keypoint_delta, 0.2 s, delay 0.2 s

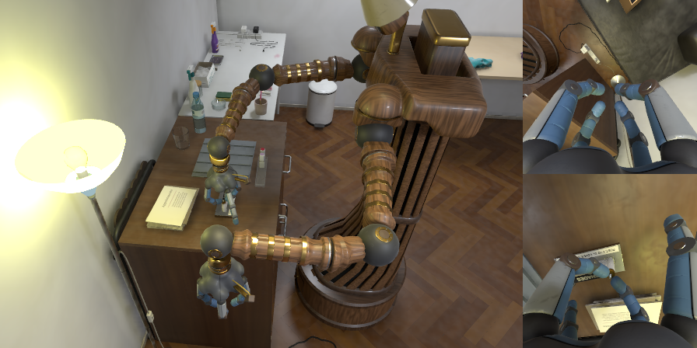R -155 1149 1114, 0 100 0, -89 0 -45, 11, tips 0 -15 164, 123 0 174, 0 16 163, -124 0 174. L -109 1044 602, 0 100 0, 3 0 -100, 33, tips 0 26 179, 26 0 179, 0 -26 178, -27 0 179. Base. Camera 2062, 0 67 74, 100 0 0

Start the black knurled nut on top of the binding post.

R500500500517500508483500492t500490499i518500488m500509500r485500490 L500500500500500495500500504t500500500i500500500m500500500r500500500 B500500500
